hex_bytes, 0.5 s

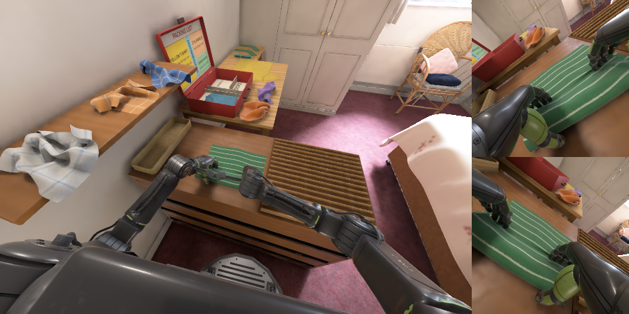R 40 605 360, -9 99 9, 24 -6 97, 73, tips 15 3 125, 21 91 126, 4 92 125, -13 92 121, -28 93 108. L -113 606 407, 12 99 2, -35 6 -94, 75, tips 15 -2 125, 21 -91 126, 4 -93 126, -13 -90 122, -28 -92 108. Base. Head 12 50. Camera 1315, 0 77 64, 100 0 0

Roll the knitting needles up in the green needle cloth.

7FC80F8067EA8037FE5BB8078398057FF7B78048017D88008017BA8008007C18118007E58038177FA80255D8047C58037FF82680580184F80080184680080283A800800800800800800
